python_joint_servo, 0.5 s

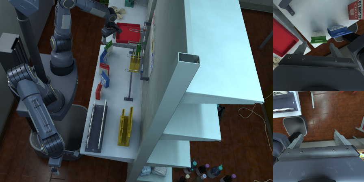R joints 51 -3 -5 93 -12 73 -54, 226 -548 223, 0 0 -100, 0 -100 0, 110. L joints -55 19 -85 112 1 56 -69, 353 347 149, 0 0 -100, -66 -75 0, 80. Torso joints 560. Base. Camera 459 -895 1436, 7 55 -83, 99 7 13
right.servo_j([0.886, -0.050, -0.086, 1.623, -0.210, 1.281, -0.942])
right.gripper.move(0.110)
left.servo_j([-0.968, 0.327, -1.477, 1.959, 0.025, 0.983, -1.208])
left.gripper.move(0.080)
torso.move(0.560)
base.move(0.000, 0.000, 0.000)

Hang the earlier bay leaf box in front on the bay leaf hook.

left.servo_j([-0.854, 0.358, -1.386, 1.993, 0.061, 0.908, -1.240])
left.gripper.move(0.076)
